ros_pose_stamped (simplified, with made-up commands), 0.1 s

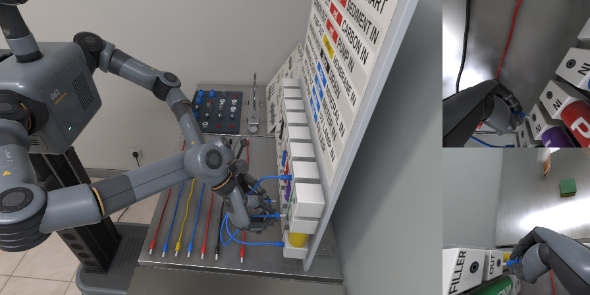R 727 -266 210, 81 32 -49, -8 -77 -64, 4, tips 15 36 123, 24 56 125, 6 58 125, -13 48 119. L 723 -108 74, 84 -53 -13, 15 -1 99, 4, tips 16 -38 122, 24 -58 124, 6 -60 125, -13 -52 121. Base. Camera 666 -666 791, -10 74 -67, 99 11 -3
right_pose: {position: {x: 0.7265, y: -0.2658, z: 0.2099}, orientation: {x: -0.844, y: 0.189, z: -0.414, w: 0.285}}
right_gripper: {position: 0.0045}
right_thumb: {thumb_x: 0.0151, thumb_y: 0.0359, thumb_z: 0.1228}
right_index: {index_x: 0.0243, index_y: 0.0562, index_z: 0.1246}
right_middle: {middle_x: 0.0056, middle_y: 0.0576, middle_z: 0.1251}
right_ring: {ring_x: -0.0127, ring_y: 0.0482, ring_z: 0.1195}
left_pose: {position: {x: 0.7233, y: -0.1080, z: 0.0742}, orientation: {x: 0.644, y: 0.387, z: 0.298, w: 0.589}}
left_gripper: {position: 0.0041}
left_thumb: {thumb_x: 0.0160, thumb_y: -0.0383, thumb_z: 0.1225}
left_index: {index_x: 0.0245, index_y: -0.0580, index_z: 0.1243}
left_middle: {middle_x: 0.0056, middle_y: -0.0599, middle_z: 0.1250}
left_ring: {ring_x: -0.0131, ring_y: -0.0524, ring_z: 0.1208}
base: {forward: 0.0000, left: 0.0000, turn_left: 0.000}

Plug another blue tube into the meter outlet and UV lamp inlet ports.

right_pose: {position: {x: 0.7288, y: -0.2651, z: 0.2078}, orientation: {x: -0.834, y: 0.209, z: -0.429, w: 0.276}}
right_gripper: {position: 0.0000}
right_thumb: {thumb_x: 0.0191, thumb_y: 0.0549, thumb_z: 0.1157}
right_index: {index_x: 0.0234, index_y: 0.0440, index_z: 0.1196}
right_middle: {middle_x: 0.0056, middle_y: 0.0515, middle_z: 0.1214}
right_ring: {ring_x: -0.0122, ring_y: 0.0481, ring_z: 0.1194}
left_pose: {position: {x: 0.7274, y: -0.1094, z: 0.0750}, orientation: {x: 0.640, y: 0.393, z: 0.303, w: 0.586}}
left_gripper: {position: 0.0000}
left_thumb: {thumb_x: 0.0188, thumb_y: -0.0556, thumb_z: 0.1155}
left_index: {index_x: 0.0235, index_y: -0.0461, index_z: 0.1195}
left_middle: {middle_x: 0.0056, middle_y: -0.0534, middle_z: 0.1224}
left_ring: {ring_x: -0.0132, ring_y: -0.0532, ring_z: 0.1208}
base: {forward: -0.0001, left: 0.0000, turn_left: 0.000}
